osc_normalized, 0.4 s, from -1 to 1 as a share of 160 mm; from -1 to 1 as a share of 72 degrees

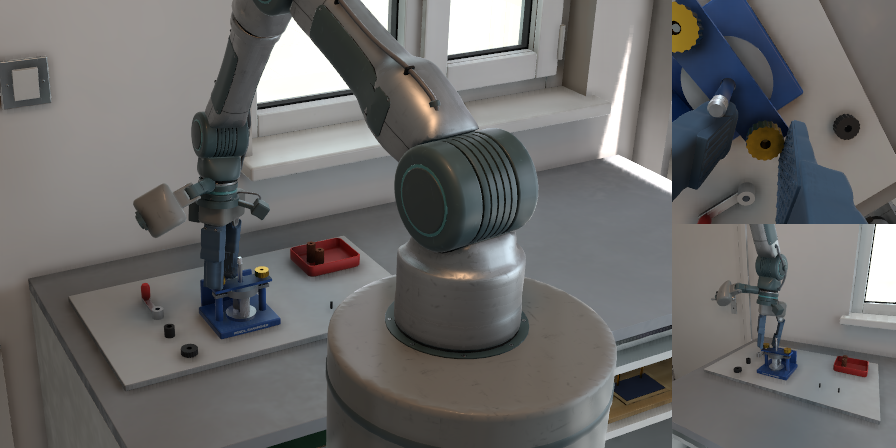R 601 88 108, -9 11 -99, -64 75 14, 32. Base. Camera -914 680 977, 80 -43 -43, -47 -88 1

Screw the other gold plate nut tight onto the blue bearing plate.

[-0.035, -0.043, -0.001, -0.005, 0.001, 0.582, 0.28, 0.000, 0.000, 0.000]
